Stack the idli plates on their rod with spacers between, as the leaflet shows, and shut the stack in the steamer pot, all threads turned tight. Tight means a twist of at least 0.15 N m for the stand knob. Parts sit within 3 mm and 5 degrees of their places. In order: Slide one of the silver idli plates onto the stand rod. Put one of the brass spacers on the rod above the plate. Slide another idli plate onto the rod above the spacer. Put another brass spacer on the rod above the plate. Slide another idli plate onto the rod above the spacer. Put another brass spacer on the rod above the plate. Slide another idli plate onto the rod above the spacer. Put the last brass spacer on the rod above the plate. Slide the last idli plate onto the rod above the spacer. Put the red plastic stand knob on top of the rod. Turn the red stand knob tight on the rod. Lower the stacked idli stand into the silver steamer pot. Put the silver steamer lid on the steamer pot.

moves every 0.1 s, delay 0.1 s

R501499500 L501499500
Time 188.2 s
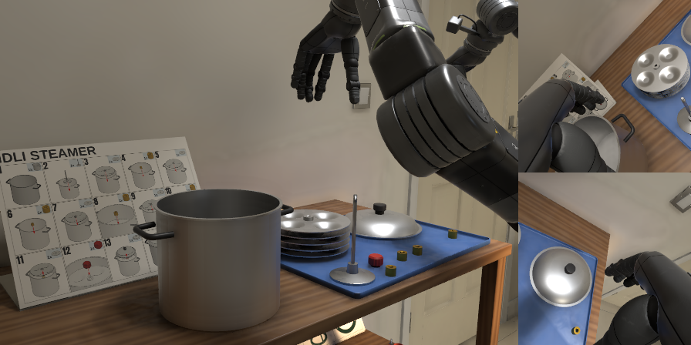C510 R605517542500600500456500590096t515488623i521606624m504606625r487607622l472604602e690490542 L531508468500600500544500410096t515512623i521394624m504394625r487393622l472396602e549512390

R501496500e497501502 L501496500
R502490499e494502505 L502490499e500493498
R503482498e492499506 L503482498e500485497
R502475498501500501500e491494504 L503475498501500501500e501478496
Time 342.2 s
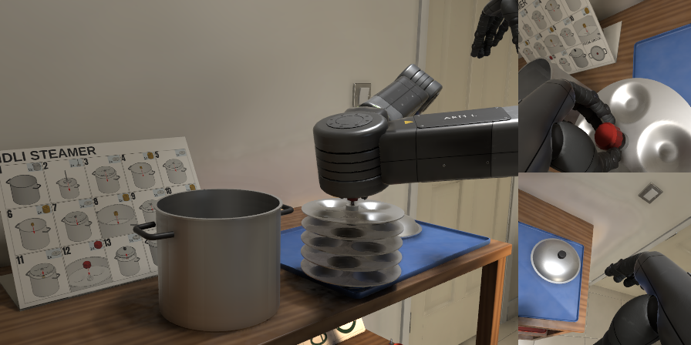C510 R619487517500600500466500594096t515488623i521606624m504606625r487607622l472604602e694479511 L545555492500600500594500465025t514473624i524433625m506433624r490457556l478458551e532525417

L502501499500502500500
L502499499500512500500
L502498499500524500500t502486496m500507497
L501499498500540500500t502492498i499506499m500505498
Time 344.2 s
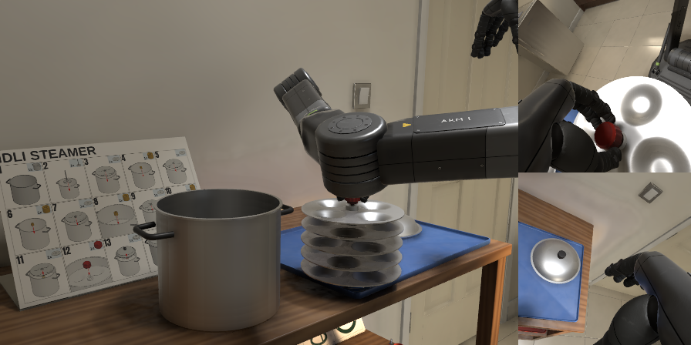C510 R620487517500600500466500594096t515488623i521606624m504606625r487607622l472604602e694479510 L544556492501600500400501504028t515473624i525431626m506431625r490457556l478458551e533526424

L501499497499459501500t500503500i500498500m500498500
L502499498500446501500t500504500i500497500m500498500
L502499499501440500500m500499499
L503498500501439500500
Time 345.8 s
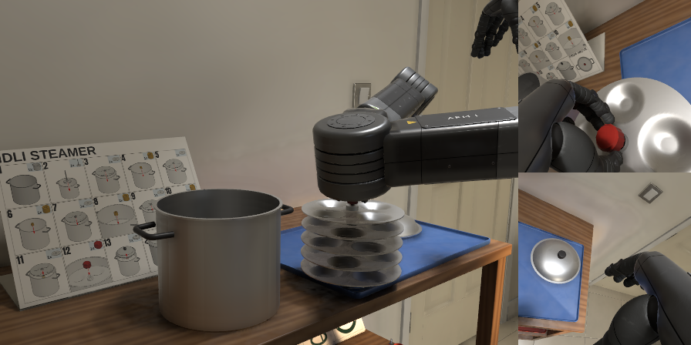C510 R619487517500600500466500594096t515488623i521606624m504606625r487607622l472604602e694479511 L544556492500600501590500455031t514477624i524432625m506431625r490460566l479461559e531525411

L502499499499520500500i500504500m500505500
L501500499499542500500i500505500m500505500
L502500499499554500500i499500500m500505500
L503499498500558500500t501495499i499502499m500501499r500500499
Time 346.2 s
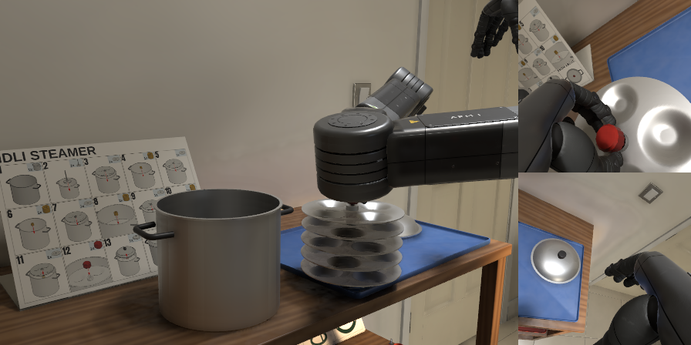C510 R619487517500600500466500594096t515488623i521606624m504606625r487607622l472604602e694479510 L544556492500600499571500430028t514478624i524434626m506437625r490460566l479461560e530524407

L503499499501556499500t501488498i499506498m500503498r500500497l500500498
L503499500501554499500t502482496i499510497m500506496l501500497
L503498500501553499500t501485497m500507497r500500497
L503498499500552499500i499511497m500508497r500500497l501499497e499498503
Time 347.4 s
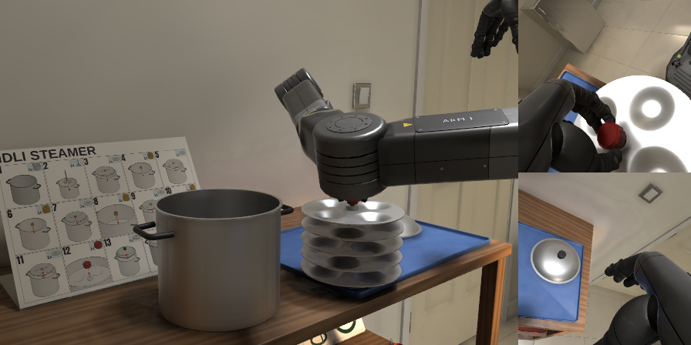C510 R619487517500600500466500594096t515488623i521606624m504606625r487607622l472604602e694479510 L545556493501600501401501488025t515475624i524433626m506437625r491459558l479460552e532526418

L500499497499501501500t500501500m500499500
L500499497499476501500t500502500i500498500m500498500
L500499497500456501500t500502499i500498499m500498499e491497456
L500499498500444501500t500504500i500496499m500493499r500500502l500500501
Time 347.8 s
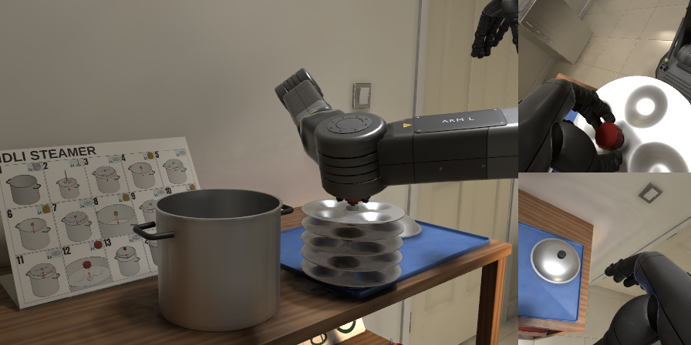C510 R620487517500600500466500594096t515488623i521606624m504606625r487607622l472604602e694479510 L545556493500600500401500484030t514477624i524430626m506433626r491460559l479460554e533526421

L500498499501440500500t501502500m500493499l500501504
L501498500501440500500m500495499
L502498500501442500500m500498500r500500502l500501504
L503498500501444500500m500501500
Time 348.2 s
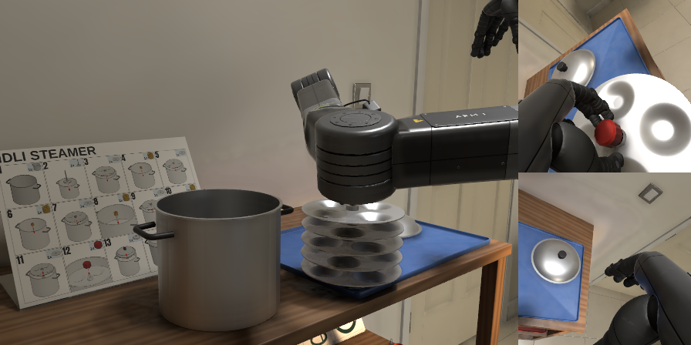C510 R619487516501600500466500594096t515488623i521606624m504606625r487607622l472604602e694479511 L544557492499600499442499419038t515479624i524427625m506426624r491460561l478461557e530523402

L503498500502447500500m500501501r500500502
L503498500502449500500r500500502
L502498500501449500500
L502498500500447500500r499500502e498502515
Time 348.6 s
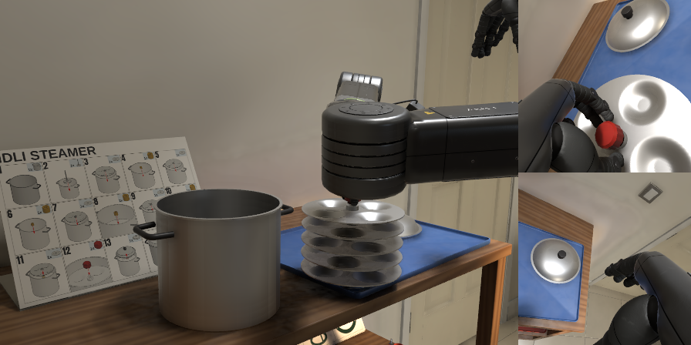C510 R620487517500600500466500594096t515488623i521606624m504606625r487607622l472604602e694479511 L545557492500600499510499400038t515479624i524427625m506426625r491460564l478461559e531520392

L502498501500445500500
L501498501500443501500
L501498501500445501500t500496501i500504501m500505500r500500501
L502498500500455501500
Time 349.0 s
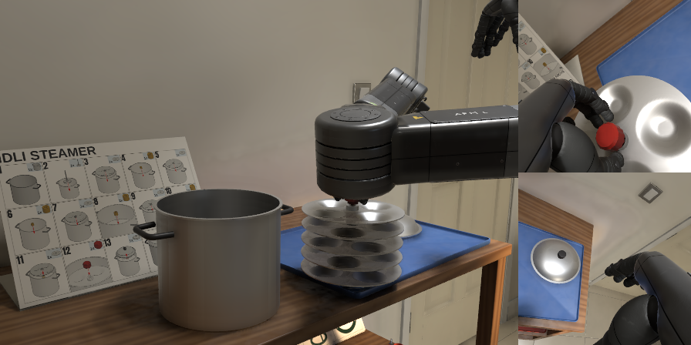C510 R619487517500600500466500594096t515488623i521606624m504606625r487607622l472604602e694479511 L544556492501600500575499434037t515479624i524427625m506427625r490460566l478461559e530522403

L502498500500469501500t500496500i499505500m500505500
Lt500500499i499507500m500505500
L501499499499495500500i500507500m500505500
Lt501500500i500506500m500505500
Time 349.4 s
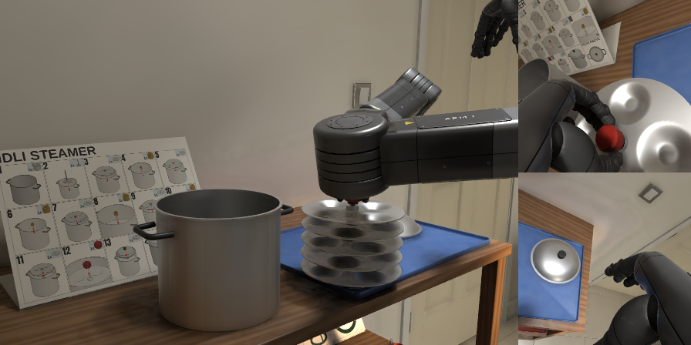C510 R619487517500600500466500594096t515488623i521606624m504606625r487607622l472604602e694479510 L545556492500600501594501465029t514478624i523434626m506434626r490460566l478461559e531525415

Lt501500500i500501499m500505500
Lm500506500
L503499499500500500500t500496500i500505499m500502499
L503499499500505500500t501490498i499508498m500503497r500499498l501499499
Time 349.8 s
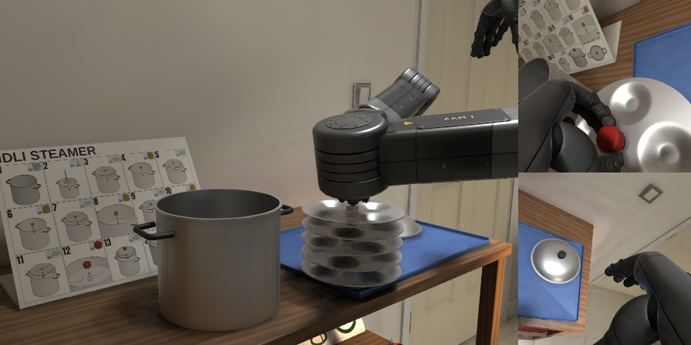C510 R619487517500600500466500594096t515488623i521606624m504606625r487607622l472604602e694479510 L544556492500600500594500465027t515479624i524435625m506438626r490460566l478461559e531525416

L503499499500516500500t501484496i499511497m500506496r500500497l501499497
L502499499500531500500t502482496i498512497m500509497r500500497
L502499499500546500500m500508497r500500497l501500498
L502499499500555500500t502484496r500500497l500500498
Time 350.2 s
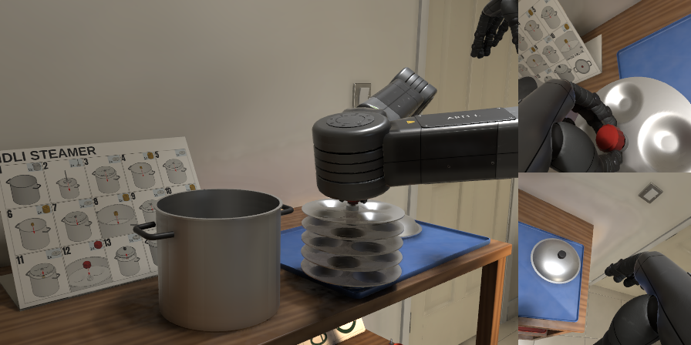C510 R619487517500600500466500594096t515488623i521606624m504606625r487607622l472604602e694479510 L544556492500600500581500441024t515476624i524436626m506438625r490460563l479460557e531524410

L502499498500558499500r500500497l500500498
L502499498500556499500r500500497l500500498
L502499498501554499500r500499497l500499498
L501499499501552500500e500494492
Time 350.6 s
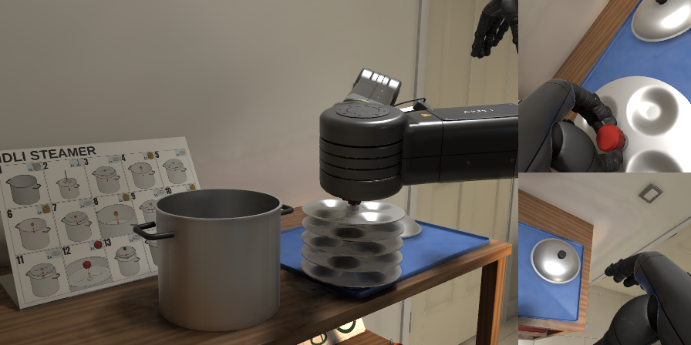C510 R619487517500600500466500594096t515488623i521606624m504606625r487607622l472604602e694479511 L545556492500600499518499402024t515476624i524436626m506437625r490460559l479460554e531521395

L501499499501551500500t501484496r500499498l500499498
L500499498500552500500
L501499498500555499500
L500500498500557499500r500499499l500499499
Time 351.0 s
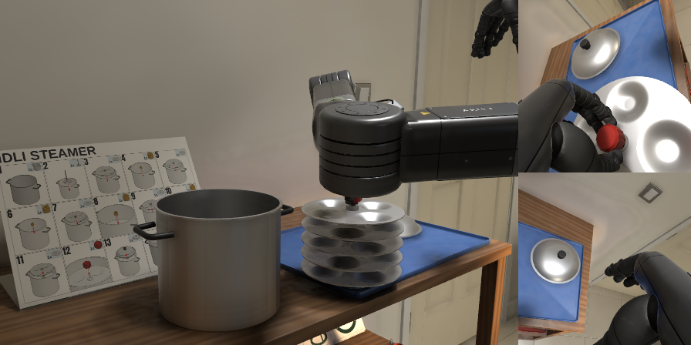C510 R620487517500600500466500594096t515488623i521606624m504606625r487607622l472604602e694479511 L545556493499600500451499413024t515476624i524436626m506437625r490459557l478459552e530520396

L500500499500560500500
L500500499500561500500
L500499499500555500500t500492498i499506498m500504498
L500499498500544500500t500501500i500501500m500501500r500501500l500501500
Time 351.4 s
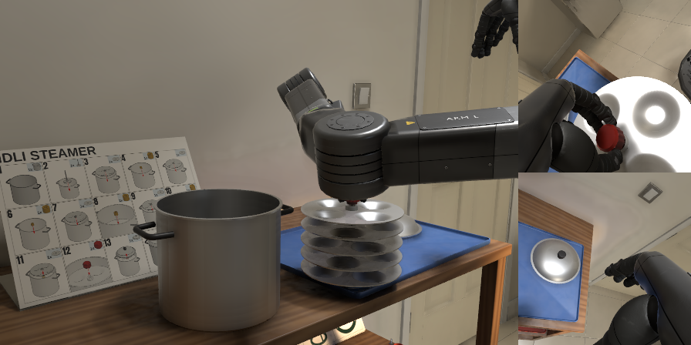C510 R620487517500600500466500594096t515488623i521606624m504606625r487607622l472604602e694479510 L545556493500600500403501475024t515476624i524436626m506437625r490458556l478458551e531525414

Li500499500m500499500
L500499498499497501500t500502500i500499500m500499500
L499499498499472501500t500502500i500499500m500499500
L499499498499453501500t500503500i500499499m500499499e491496455
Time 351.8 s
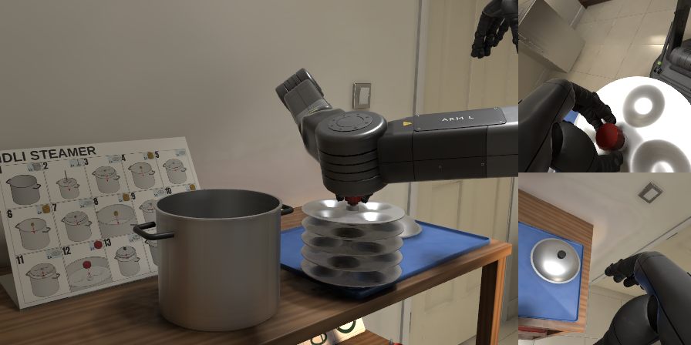C510 R620487517500600500466500594096t515488623i521606624m504606625r487607622l472604602e694479510 L545556493500600500400500495029t515477624i525433627m506434626r490459556l478459551e533526423

L500499499500443501500t500505500i499491499m500493499r500500503l501500501
L500499499501440500500t500502500m500493498r500501504l501501505
L501499500501441500500t500499500m500494499r500501507l501502505
L502498500501443500500t500498500i500501500m500499500l501502504
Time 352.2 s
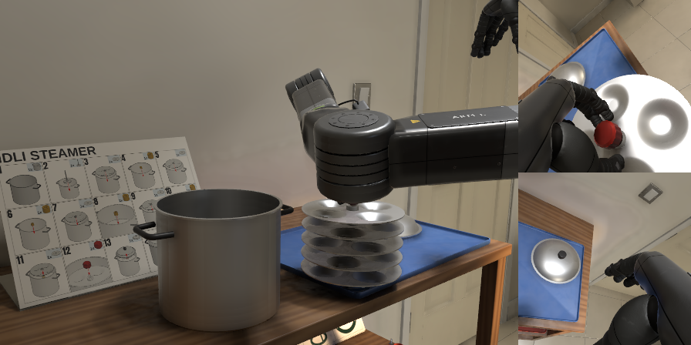C510 R619487516501600500466500594096t515488623i521606624m504606625r487607622l472604602e694479510 L544557492500600499430499429041t515481624i524425626m506426625r490460560l478460554e530523405

L503498500501445500500r500500504l501501503
L502498500501448500500m500502501l500500502
L502498500501449500500r500500502l500500502
L501498500501449500500m500501500
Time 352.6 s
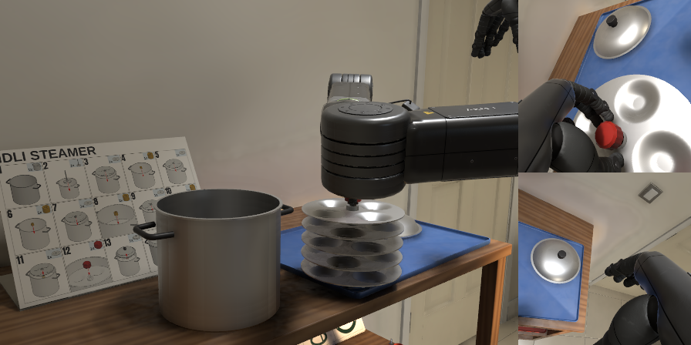C510 R620487517500600500466500594096t515488623i521606624m504606625r487607622l472604602e694479511 L545557492500600499496499400038t515479624i524427626m506426625r491460565l479461558e531520393

L501498500501447500500l500500501e499502518
L501498501500444500500
L502498501500442501500t500501500i500501500m500501500
L502499500500446501500t500496500i500506500m500505500
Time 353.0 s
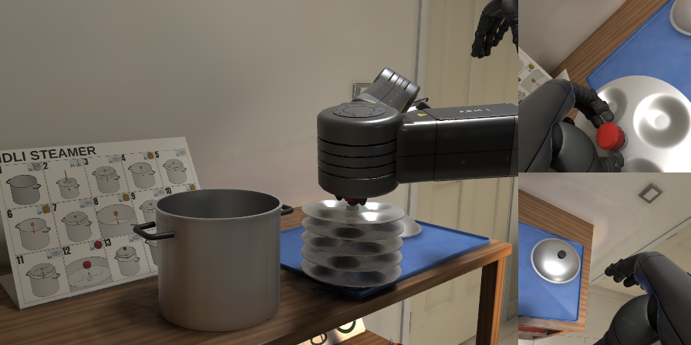C510 R619487516500600500466500594096t515488623i521606624m504606625r487607622l472604602e694479511 L545556492501600500563499423038t515479624i524427626m506427625r491460566l479461559e530521399

L501499500500457501500
L501499500499480500500i500506500m500505500
L501498499499506500500t500501500i500506500m500505500
L501499498499530500500i500506500m500505500
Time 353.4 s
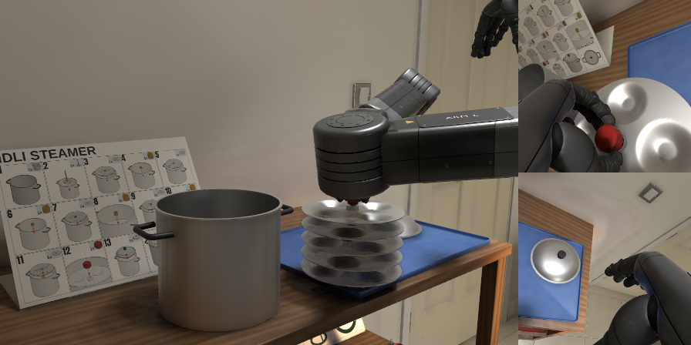C510 R620487517500600500466500594096t515488623i521606624m504606625r487607622l472604602e694479511 L545556493500600501591500458029t514477624i524433626m506433625r491460566l479461559e531525414

L501499498499547500500i500502500m500505500
L502499498500556500500t500498500i499503499m500501500
L503499499500558500500t501492499i499506498m500503498r500499499l500500499
L503499499501555500500t501485497i498510497m500506497r500500497l501500497
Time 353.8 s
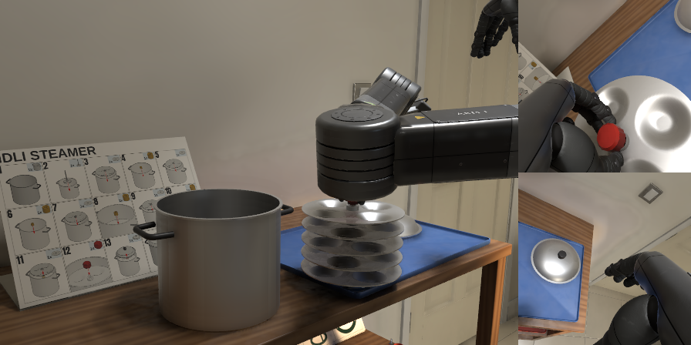C510 R619487516501600500466500594096t515488623i521606624m504606625r487607622l472604602e694479510 L544556492500600499549500413028t515478624i524434626m506436626r491460566l479461559e530522400

L503499500501553499500t501483496i498512497m500507497
L502499499501552499500r500500497l501499497
L502499499500552499500t502485496i498512496r500500497l501500497e499501509
L502499499500553499500l500500498
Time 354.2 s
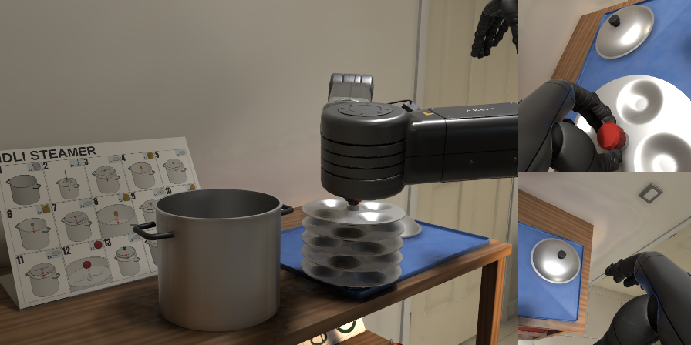C510 R619487517500600500466500594096t515488623i521606624m504606625r487607622l472604602e694479511 L544556492499600500481500402024t515475624i524434626m506437625r491460562l479461556e531520393

L502499499500556499500r499500497l500500498
L502499499500558499500l500500498
L502499499500559500500r500499497l500499498
L501499498500560500500t501487497i499512497
